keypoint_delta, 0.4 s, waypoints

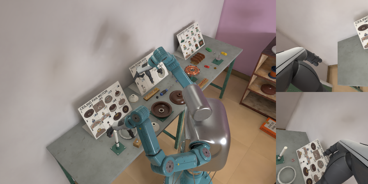R -2 912 1029, 0 100 0, -99 0 14, 72, tips 15 -12 123, 16 105 124, 6 44 74. L -120 944 646, 0 100 0, 99 0 -13, 96, tips 15 12 123, 21 -106 124, 4 -106 125. Base. Camera 1488, -3 70 71, 100 4 0

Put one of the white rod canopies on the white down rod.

R502569557431504466490488487t500517502i500482502m501500500 L500500500 B500500500
